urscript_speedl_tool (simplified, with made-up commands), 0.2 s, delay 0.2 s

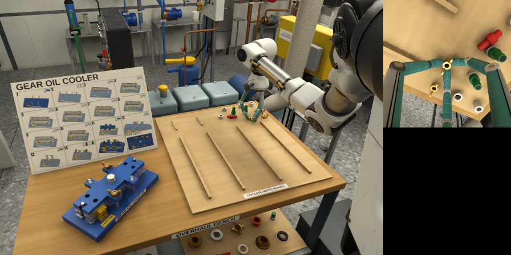R 262 611 973, 0 100 0, -29 0 96, 14, tips 0 -15 200, 12 7 200, -10 6 200. Base. Camera 1483, 0 56 83, 100 -1 0

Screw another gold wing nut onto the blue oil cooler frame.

speedl(in_tool([0.000, 0.000, -0.027, 0.00, 0.00, 0.00]), a=5)
rq_move(255)
set_thumb([0.000, 0.008, 0.001])
set_index([-0.009, -0.007, 0.000])
set_middle([0.004, -0.005, -0.001])
set_base([0.000, 0.000, 0.00])
